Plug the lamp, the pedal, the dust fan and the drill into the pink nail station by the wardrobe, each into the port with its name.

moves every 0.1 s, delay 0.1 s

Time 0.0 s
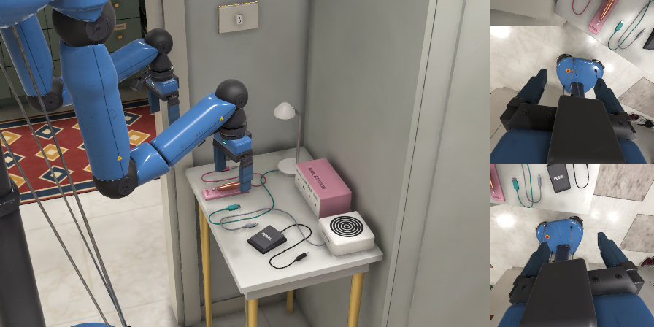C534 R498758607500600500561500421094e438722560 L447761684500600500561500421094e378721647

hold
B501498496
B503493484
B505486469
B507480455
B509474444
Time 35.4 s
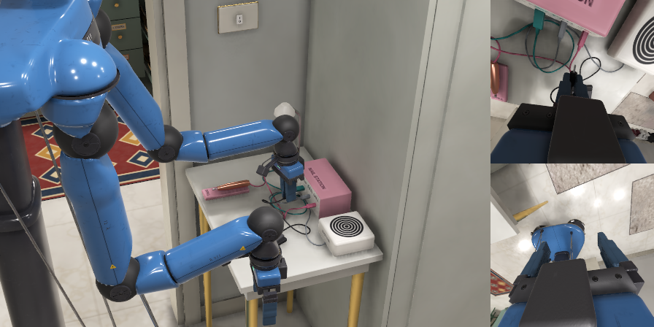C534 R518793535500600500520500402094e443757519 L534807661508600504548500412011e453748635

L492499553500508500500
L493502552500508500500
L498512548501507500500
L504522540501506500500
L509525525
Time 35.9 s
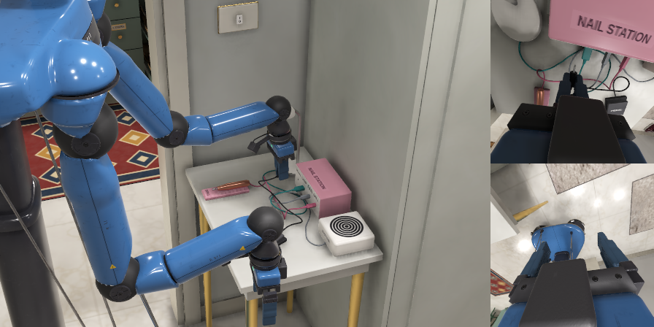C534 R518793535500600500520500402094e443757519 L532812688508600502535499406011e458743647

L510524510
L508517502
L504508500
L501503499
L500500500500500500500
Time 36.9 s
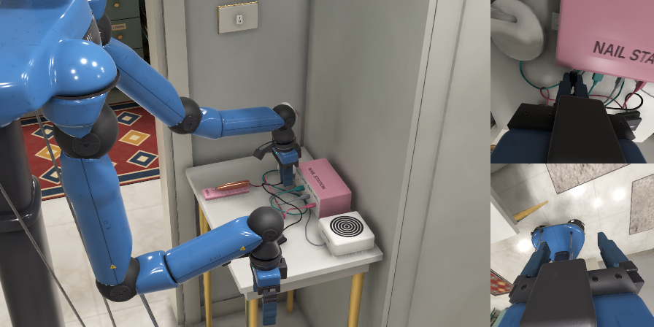C534 R518793535500600500520500402094e443757519 L535820691508600503534500406011e464738651

L505499501
L505500502
L505500502
L505500501
L506500502500500499500
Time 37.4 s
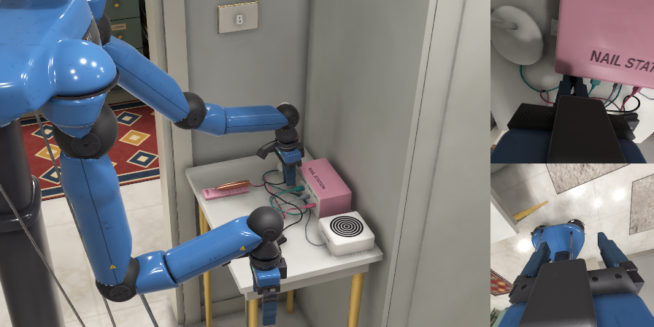C534 R518792535500600500520500402094e443757519 L537820691508600503534500406011e467735653

L507500502
L508500502
L508500503
L509500503
L510500504
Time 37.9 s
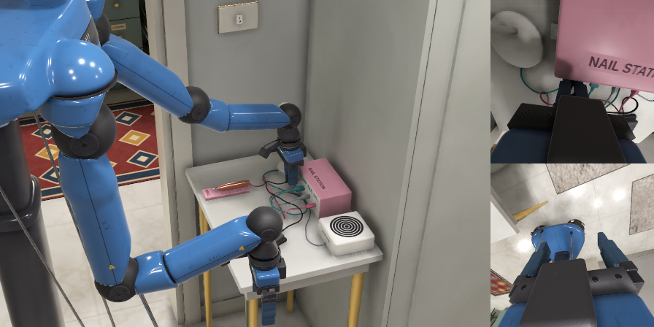C534 R517792535500600500520500402094e443757519 L539820692507600502534500406011e471731654

L510500503
L507500502
L507500502501500498500
hold
hold
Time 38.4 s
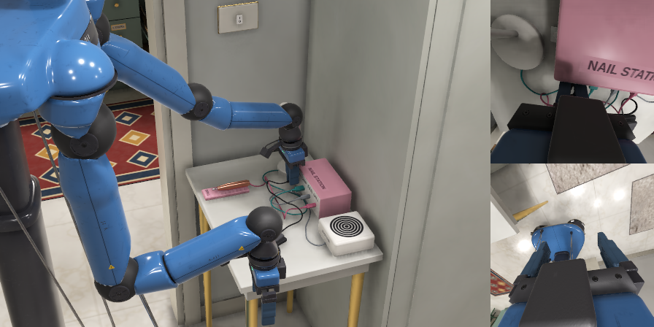C534 R517792535500600500520500402094e443757519 L539820692507600503534500406011e472731655

L503500501
L500500500500500499500
L500500499
L499500499
hold
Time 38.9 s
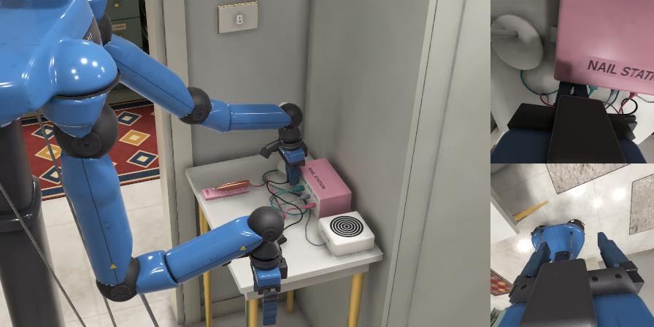C534 R518793535500600500520500402094e443757519 L539820692508600503534500406011e470733654

hold
L500500499500500500520
hold
hold
hold
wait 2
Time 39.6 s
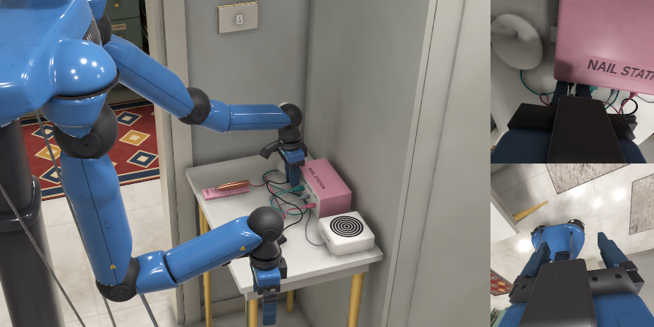C534 R518793535500600500520500402094e443757519 L539821692508600503534500406032e470733654

L499497500
L497487499
L492477498500500500514
L484469495
L475464492500500500540
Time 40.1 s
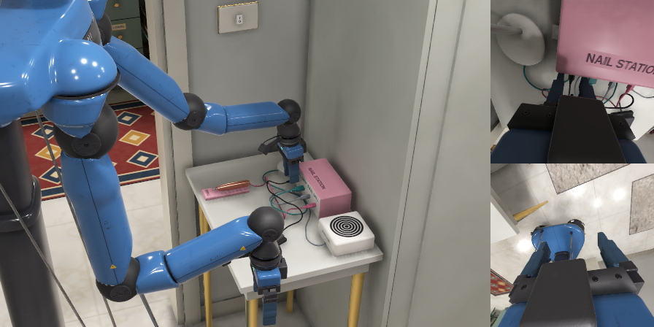C534 R518793535500600500520500402094e443757519 L537813691508600503534500406031e462740650

L467466489500500501540
L462472487500500501540
L466479488500500500535
L473485491499500501526
L482490494499500501500
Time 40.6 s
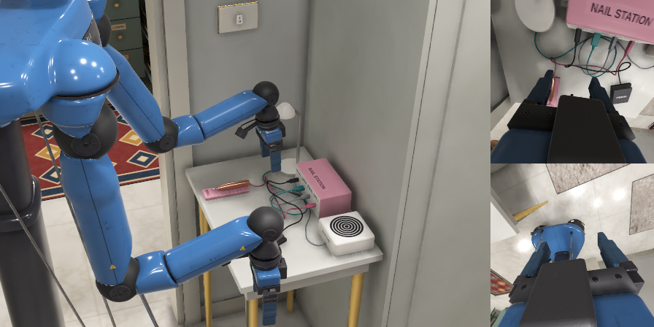C534 R518793535500600500520500402094e443757519 L520797685509600504534500406077e446750641

L489495497
L495498498
hold
hold
hold
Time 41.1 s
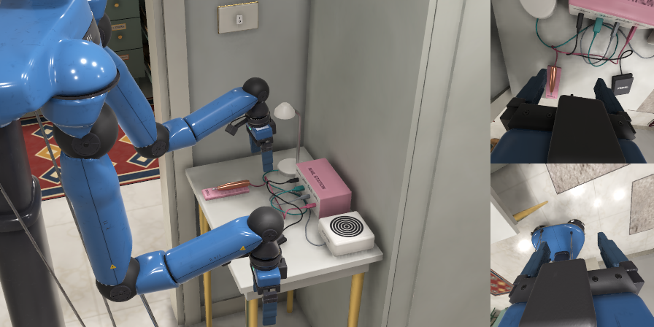C534 R518793535500600500520500402094e443757519 L516795683508600503534500406094e444751640

hold
hold
hold
hold
hold
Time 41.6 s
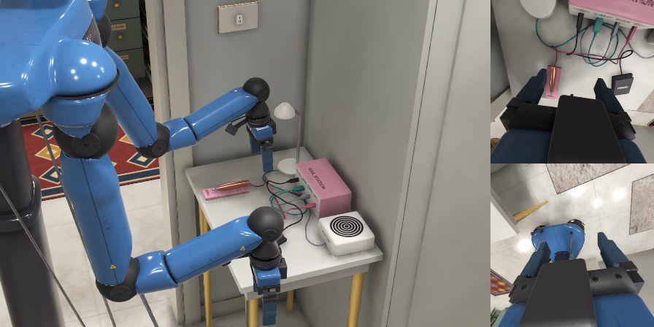C534 R518793535500600500520500402094e443757519 L516795683508600503534500406094e444751640

hold
hold
hold
hold
hold
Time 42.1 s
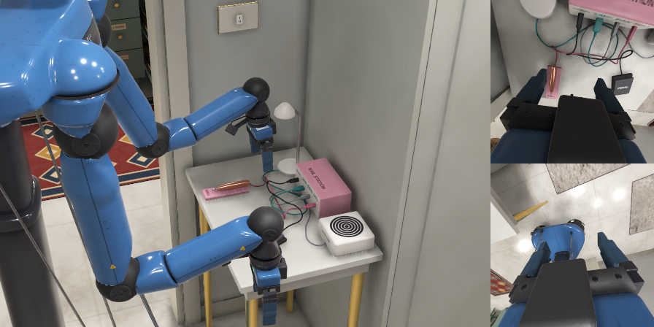C534 R518793535500600500520500402094e443757519 L516795683508600503534500406094e444751640

done
